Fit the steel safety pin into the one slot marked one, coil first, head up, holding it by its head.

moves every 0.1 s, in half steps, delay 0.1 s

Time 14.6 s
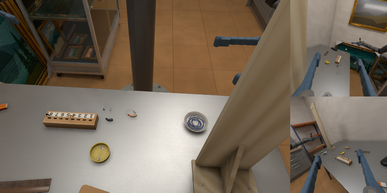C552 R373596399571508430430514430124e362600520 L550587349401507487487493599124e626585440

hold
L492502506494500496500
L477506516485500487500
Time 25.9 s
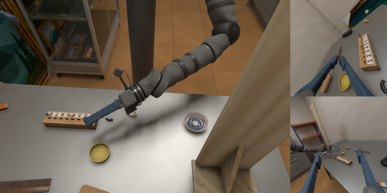C552 R373596399571508430430513430124e362600520 L451636332414517452486582555006e574607410

L493492521512468539500e482546545
L495496522513466536500
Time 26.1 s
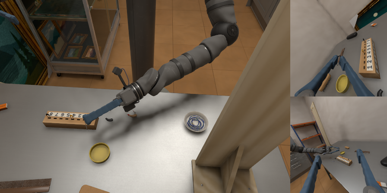C552 R373596399571508430430513430124e362600520 L450635334417509445472578556006e574609412

L496496520515466535500
L496500520515464535500
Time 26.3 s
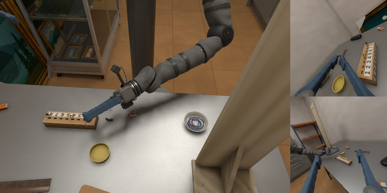C552 R373596399571508430430513430124e362600520 L450635336421503438459573555006e572613416

L496502520517464534500
L494504521519464533500
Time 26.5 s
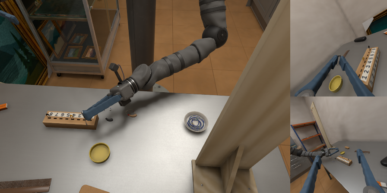C552 R373596399571508430430513430124e362600520 L449635337428499431448566554006e569618420

L496504520520464532500
L495508518521462530500
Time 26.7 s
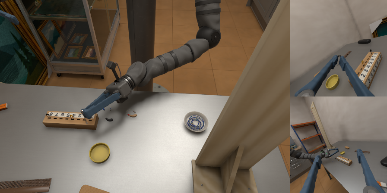C552 R373596399571508430430513430124e362600520 L449635339435496424437558552006e565622426

L497510517521462530500
L497512517523462529500
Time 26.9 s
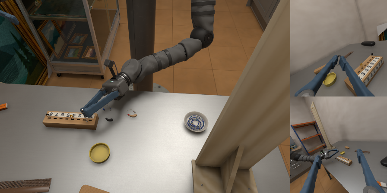C552 R373596399571508430430513430124e362600520 L448635340443496418427549548006e560626432

L497514517525464528500
L497516517527464527500
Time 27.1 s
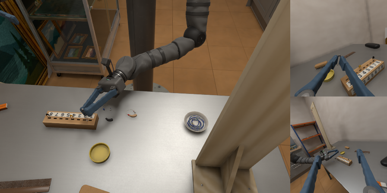C552 R373596399571508430430513430124e362600520 L448636341452497413419540543006e554629437

L499518516526464525500
L499522516528464524500
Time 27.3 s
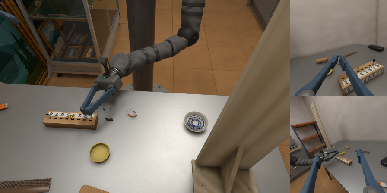C552 R373596399571508430430513430124e362600520 L448638343460500408413531538006e548631443

L500524513528464524500
L499524512529464523500e416496543
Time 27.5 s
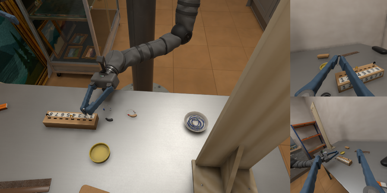C552 R373596399571508430430513430124e362600520 L448639344469504405408522531006e541633448

L500522509526468521500e433492526
L501514506518478514500e463492502
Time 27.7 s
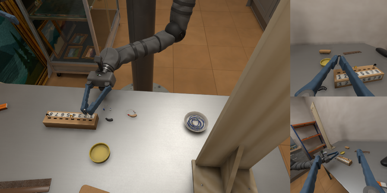C552 R373596399571508430430513430124e362600520 L448641345478510403404514523006e534633452

Le491494482
Le509494469
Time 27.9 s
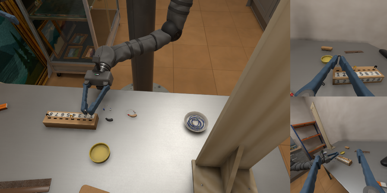C552 R373596399571508430430513430124e362600520 L448642345483514402402509518006e530632453

L500506500506494504500
L501510502512488507500e487494486
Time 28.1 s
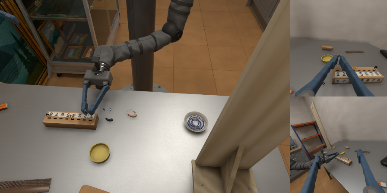C552 R373596399571508430430514430124e362600520 L448643345484515402402508517006e531632451

L499510503513488509500e480492492
L499508503511490508500e484494490
